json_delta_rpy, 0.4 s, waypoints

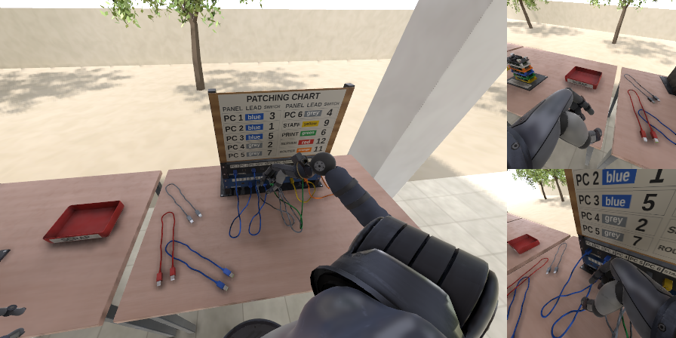R 444 -331 994, 9 64 -77, 99 -14 0, 17, tips 15 24 124, 15 70 125, 6 43 74, -10 40 66, -21 39 60. L 445 335 994, 9 -64 -77, -99 -14 0, 17, tips 15 -24 124, 15 -70 125, 7 -43 74, -10 -40 66, -21 -39 60. Base. Head -35 42. Camera 119 -48 1471, 61 -43 -67, -57 -82 0

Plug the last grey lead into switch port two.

{"right": {"position": {"x": -0.6, "y": -1.0, "z": -0.1}, "rotation": {"roll": 0.0, "pitch": -0.1, "yaw": -0.1}, "thumb": {"thumb_x": 0.0, "thumb_y": 0.1, "thumb_z": 0.0}, "index": {"index_x": -0.1, "index_y": -0.2, "index_z": -0.2}, "middle": {"middle_x": -0.1, "middle_y": 0.3, "middle_z": 0.3}, "ring": {"ring_x": -0.1, "ring_y": 0.5, "ring_z": -0.3}, "little": {"little_x": 0.2, "little_y": 0.0, "little_z": 0.1}}, "left": {"position": {"x": 0.7, "y": -1.3, "z": 0.2}, "thumb": {"thumb_x": 0.0, "thumb_y": 0.4, "thumb_z": 0.1}, "index": {"index_x": 0.1, "index_y": -0.2, "index_z": 0.0}, "middle": {"middle_x": -0.1, "middle_y": -0.2, "middle_z": 0.0}, "ring": {"ring_x": -0.1, "ring_y": 0.1, "ring_z": 0.0}, "little": {"little_x": -0.1, "little_y": -0.1, "little_z": -0.5}}, "base": {"forward": 0.0, "left": 0.0, "turn_left": -9.9}, "head": {"pan": 0.1, "tilt": 0.0}}
